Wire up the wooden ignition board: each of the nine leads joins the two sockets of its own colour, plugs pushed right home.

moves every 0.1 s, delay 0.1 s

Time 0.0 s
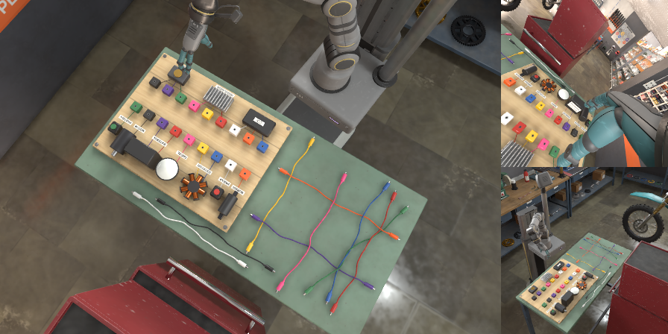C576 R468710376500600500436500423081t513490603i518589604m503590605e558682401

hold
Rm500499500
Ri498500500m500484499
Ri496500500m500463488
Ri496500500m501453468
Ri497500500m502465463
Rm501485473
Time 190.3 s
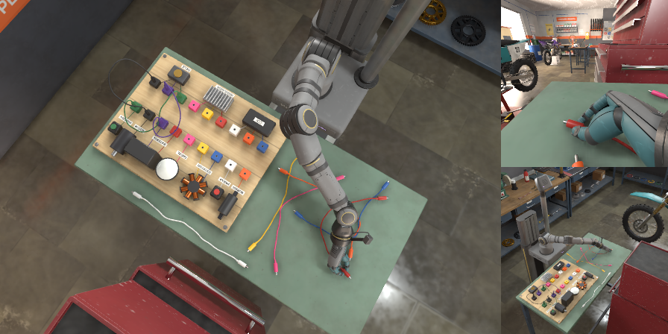C576 R578793230547571447425500434001t514529604i513548605m506537558e537730335

Rm500500497
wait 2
R500497500m500500498
R500492500
R500481501
R499470504501500501500t501514495i502486494m500501498
R498457509503500503500t501509498i502491497e497473510
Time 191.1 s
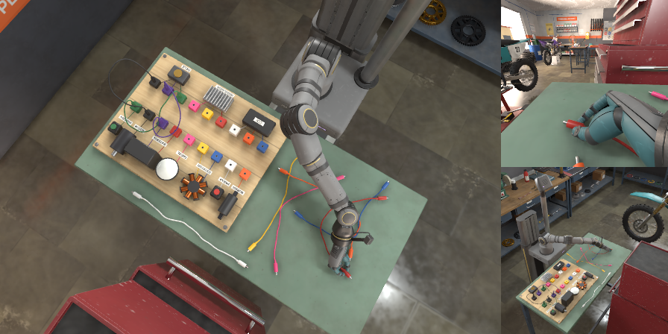C576 R579791230547571447425500434001t513529604i513548605m506537554e537729336

R499449514506500506500e498466514
R499440521509500508500t501509497e499461518
R499435527511500510500e500458521
R499432532512500511500t501511496i501488496
R499431534512499511500t502513496i502486495
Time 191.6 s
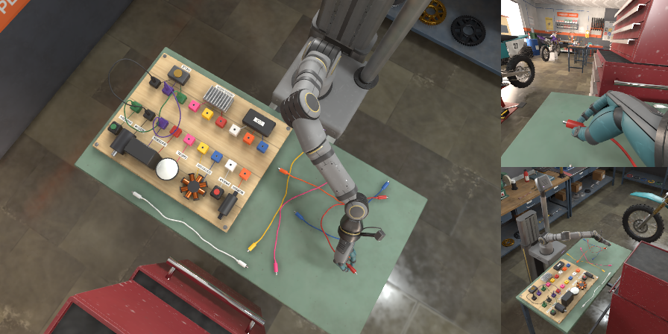C576 R578771236541578453425500434002t513528605i514549606m506538552e537716341

R499431535513499511500t502515495i502484494
R499431535513499511500t502517493i502482492
R499431534513500511500t503519492i503481491
R499431534512500511500t503520492i501480490
R499431534512500511500i497480490
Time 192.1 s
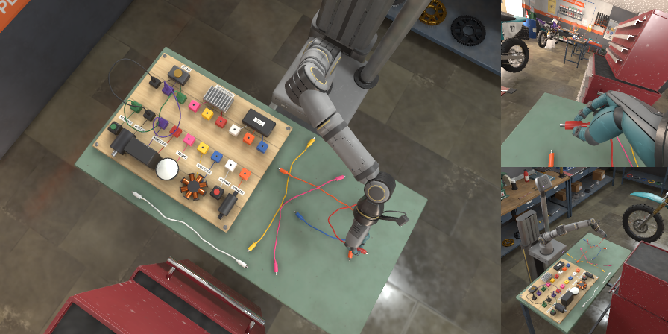C576 R578745249529590467425500434000t511530604i520547606m506538552e539702350

R498431534512500511500t507519493i502480491
R498431534513500511500
R497431534513500511500
R493434536513500511500
R487438539512500511500
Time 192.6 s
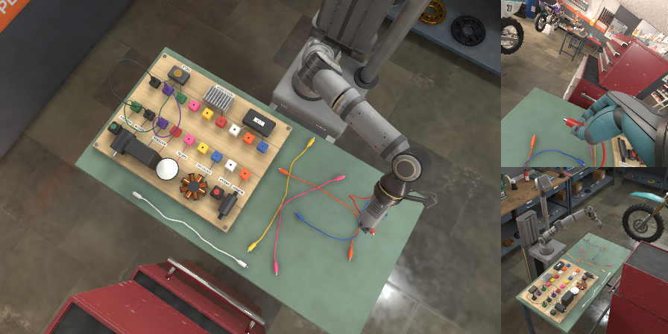C576 R577718263515597483425500434001t516529604i513548605m506538552e547695354

R477446543512500511500t500519492
R466456545512500511500
R455470546512500511500
R447481546512500511500
R442491546512500511500t499519493
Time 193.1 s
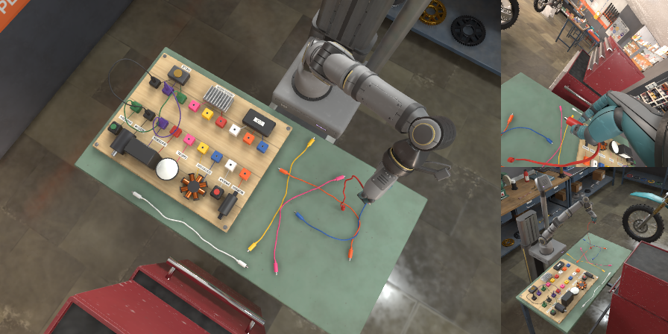C576 R568698280501600499425500433001t517529604i513548606m506538552e552690360

R440496545512500512500e486480549
R440499544512500512500e494482551
R441501542512500511500e501485550
R443505541513500510500e498489544
R443509539512501510500e486496536
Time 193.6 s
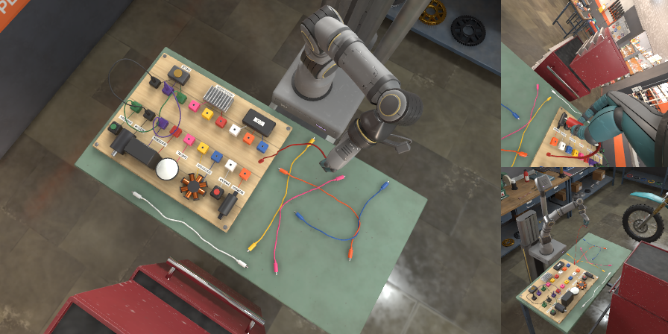C576 R546695299485598515426499433001t516529604i513548606m506538552e547683379

R444517538512501511500t499519492e471502531
R444525537512501511500i504480491e462508530
R447534536512500511500t498512495i503486494e461511529
R451543533512500511500t497508497i502490496e465512528
R454550529511500511500t498511496i502488495e471512526
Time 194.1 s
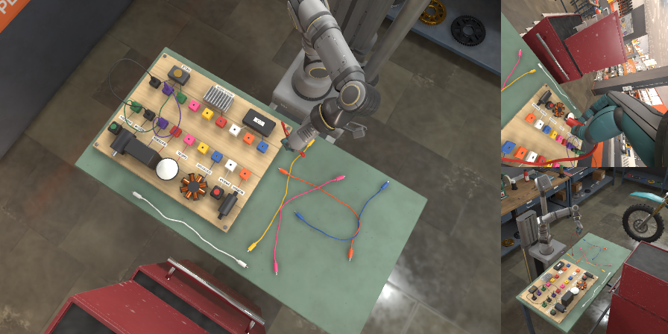C576 R524703315472591531426500433001t515529604i514548606m506538552e537683392

R456554527511500511500t500514496i502486495
R456554528512500511500t502516495i502484494
R455552529512500511500t502518493i502482492
R453548532512500511500t503520492i503480490
R451544533512500511500
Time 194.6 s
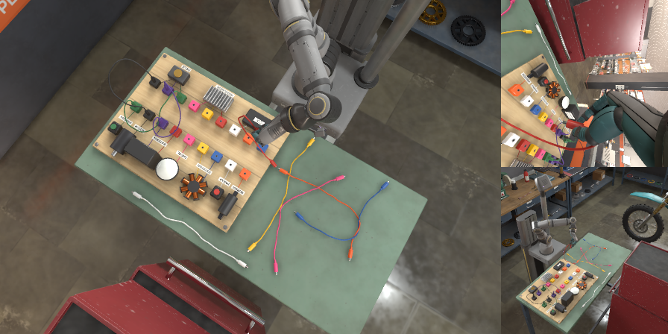C576 R506723327459579545426500433002t512528604i514548606m506538552e528688402

R448541536510500509500e493510526
R447537537508500507500t504520492i504481491
R445535539
R445534539
R445533540501500501500t503519493i503482492
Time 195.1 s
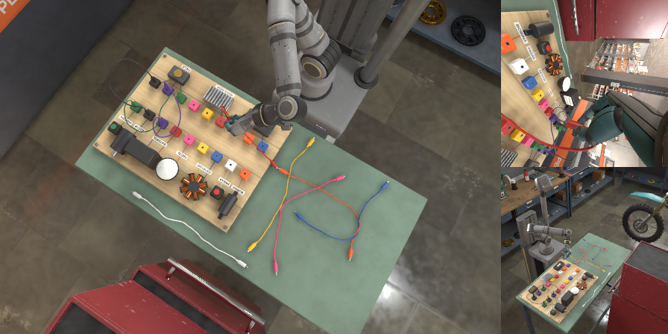C576 R486739342451568555426500433001t513529604i513548605m506538552e524692412

R445533539
R443533535t503520492i503481491
R441534528t504520492i501480490
R440534512e482516500
R440532493i503481491e471518483
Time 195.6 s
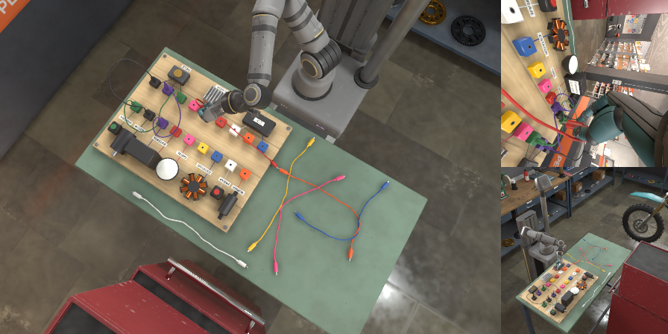C576 R464752357451567555425500433001t512529604i514548605m506538552e522699424

R444531476e463522470
R450531466e461524462
R463533467e467524465
R475534474e474523473
R487530484
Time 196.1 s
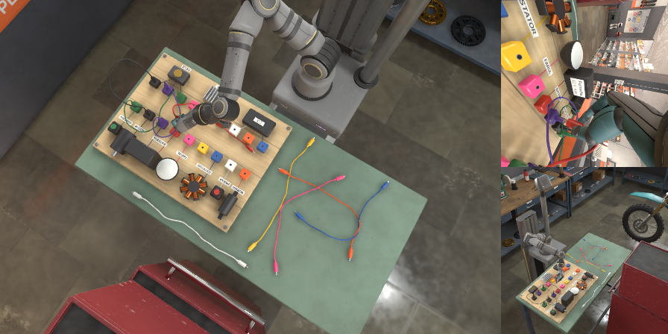C576 R443765351451567556425501433001t514529604i513548605m506538552e509707414

R494522492
R498514497t502516494i503485494
R500509498t501510497i501490497
Rt501509497i501491497
R500502499
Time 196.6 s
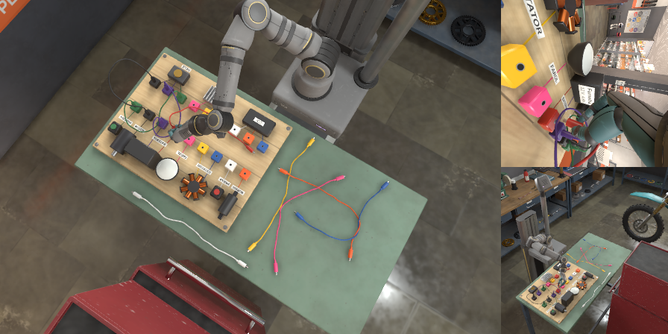C576 R439773348450567555426500433002t514529604i514548606m506538552e505712410

hold
hold
hold
hold
R500500499
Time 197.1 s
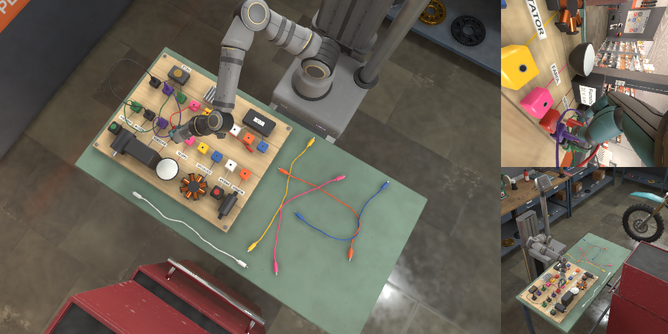C576 R439774347450567555426500433002t515528604i513549606m506538552e504712410

R501500499
hold
hold
R500500500
hold
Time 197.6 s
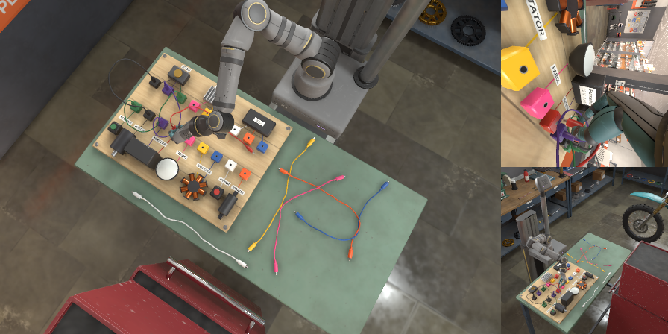C576 R440774347450567555426500433002t515528604i513549606m506538552e504712409

hold
Rt500509497
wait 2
R499504499501499498500
R498508498501499497500
R498510498501499497500
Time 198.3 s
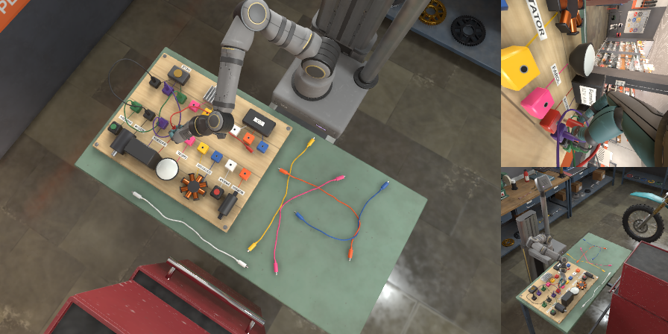C576 R440774347450567555426500433002t515528604i513548606m506538552e504712409

R498508499
R497505501
R495502503t499509497
R491501505
R487500507
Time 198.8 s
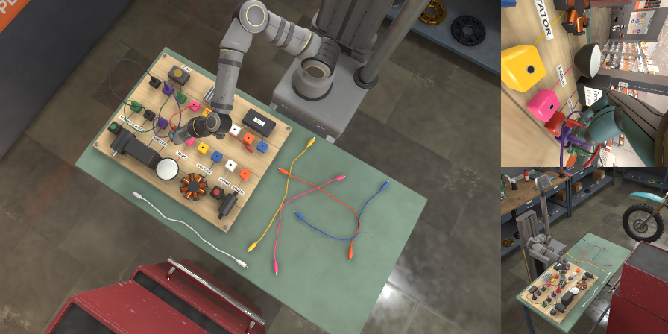C576 R439777347452568555426503432002t514528604i513548606m506538552e504714409

R485500508e498505505
R484500509
R487500507
R492501505
R496501502
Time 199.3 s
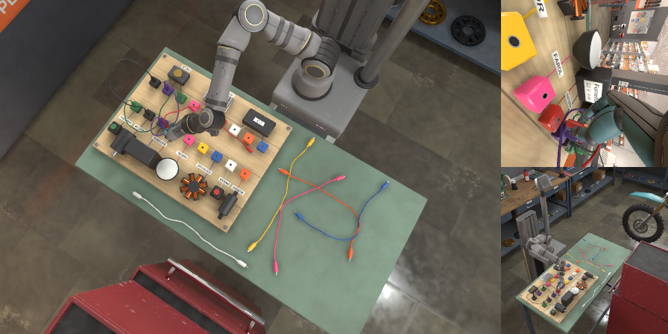C576 R433777350452568556426503432002t513528604i513548606m506538552e503715411

R499499500
R501495499
R503491499
R508490498
R513491497
